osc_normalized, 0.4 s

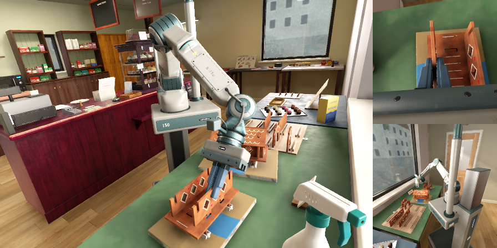R 719 -1 102, 42 -52 -74, -78 -63 0, 6. Base. Camera 1108 -105 431, -93 14 -34, 18 98 -10

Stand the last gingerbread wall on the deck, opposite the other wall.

[-0.001, -0.004, -0.061, 0.000, 0.000, 0.000, 0.63, 0.000, 0.000, 0.000]
